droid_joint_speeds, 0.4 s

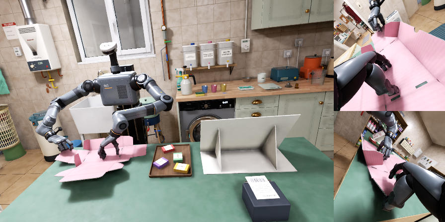R joints 16 69 -25 107 113 -45 -55, 540 -221 34, 16 33 -93, 39 84 36, 27, tips 17 16 107, 27 76 109, 6 44 75, -13 40 66. L joints 46 48 -51 102 81 -61 -28, 554 61 19, 0 3 -100, -19 98 3, 60, tips 17 -8 124, 27 -85 124, 6 -84 124, -16 -86 121. Torso joints 660. Base. Camera 1473 548 614, -93 -12 -35, -9 99 -10

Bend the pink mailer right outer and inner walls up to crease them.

[0.61, -0.10, -0.17, -0.10, 0.03, -0.64, 0.06, 0.75, 0.000, 0.010, -0.002, 0.001, -0.005, -0.002, 0.000, 0.000, -0.003, 0.000, 0.000, 0.000, 0.00, 0.00, 0.00, 0.00, 0.00, 0.00, 0.00, 0.37, 0.000, 0.000, 0.000, 0.000, 0.000, 0.000, 0.000, -0.003, 0.000, 0.000, 0.000, 0.000, 0.001, 0.000, 0.000, 0.000]
